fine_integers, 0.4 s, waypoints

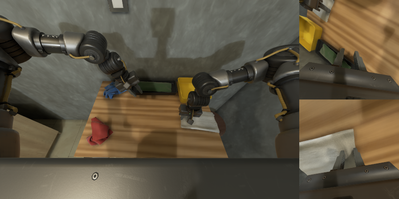R 391 -220 14, 0 1 -100, 12 99 1, 27. L 476 68 160, -1 -43 -90, -24 88 -41, 30. Base. Head 0 55. Camera 122 1 603, 57 0 -82, 0 -100 0
39057,-21955,1439,-1863,-31316,-133,2697,47569,6778,16021,3659,-29830,6693,2995,0,0,0,6,9609

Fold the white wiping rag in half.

39050,-22031,1238,-1863,-31314,-135,1997,47605,6745,16020,3659,-29828,6686,2995,16,0,0,13,9607
